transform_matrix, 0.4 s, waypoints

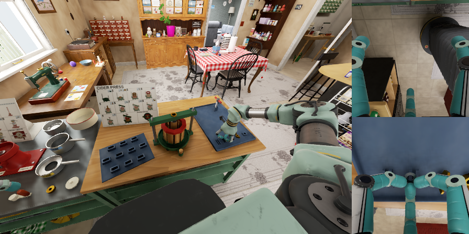R 425 -500 25, 0 -1 -100, -54 -84 0, 6, tips 0 -16 131, 13 8 131, -2 1 129. L 292 382 364, 0 0 -100, 36 -93 0, 142, tips 0 82 147, 71 -41 147, -71 -41 147. Base. Head -22 43. Camera 102 -10 672, 68 -28 -68, -37 -93 1
right matrix: 0.843 -0.538 0.004 0.425 -0.538 -0.843 -0.005 -0.500 0.006 0.002 -1.000 0.025; gripper: 0.006; thumb: 0.000 -0.016 0.131; index: 0.013 0.008 0.131; middle: -0.002 0.001 0.129
left matrix: 0.935 0.355 -0.002 0.292 0.355 -0.935 0.003 0.382 -0.001 -0.004 -1.000 0.364; gripper: 0.142; thumb: 0.000 0.082 0.147; index: 0.071 -0.041 0.147; middle: -0.071 -0.041 0.147
base: 0.000 0.000 0.000
head: -0.377 0.753

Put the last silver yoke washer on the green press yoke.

right matrix: 0.924 -0.382 -0.001 0.447 -0.382 -0.924 -0.005 -0.431 0.001 0.004 -1.000 0.113; gripper: 0.004; thumb: 0.000 -0.013 0.131; index: 0.011 0.006 0.131; middle: -0.003 0.002 0.130
left matrix: 0.935 0.355 -0.002 0.292 0.355 -0.935 0.003 0.382 -0.001 -0.003 -1.000 0.364
